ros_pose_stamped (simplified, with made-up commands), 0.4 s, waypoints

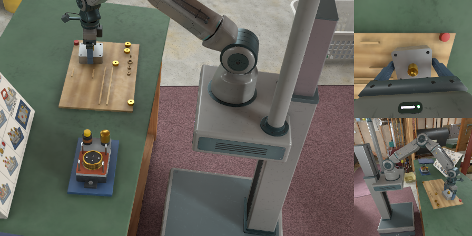R 590 -237 31, 0 0 -100, 18 -98 0, 102. Base. Camera 194 1416 1286, 2 -73 -68, -99 -10 8
pose: {position: {x: 0.5904, y: -0.2373, z: 0.0307}, orientation: {x: -0.996, y: -0.089, z: 0.001, w: 0.000}}
gripper: {position: 0.1018}
base: {forward: 0.0000, left: 0.0000, turn_left: 0.000}

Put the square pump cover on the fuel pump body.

pose: {position: {x: 0.5897, y: -0.2377, z: 0.0301}, orientation: {x: -0.996, y: -0.089, z: 0.001, w: 0.000}}
gripper: {position: 0.0618}
